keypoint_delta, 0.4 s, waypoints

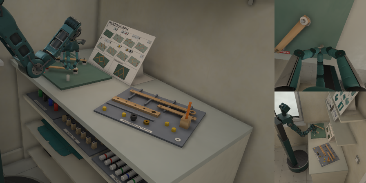R -295 525 1315, 0 100 0, 39 0 -92, 7, tips 0 -12 152, 10 6 152, -11 6 152. Base. Camera 1393, 5 43 90, 99 -12 0

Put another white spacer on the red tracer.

R382489571496499490504500513t500502499i496498498m504498498 B500500500
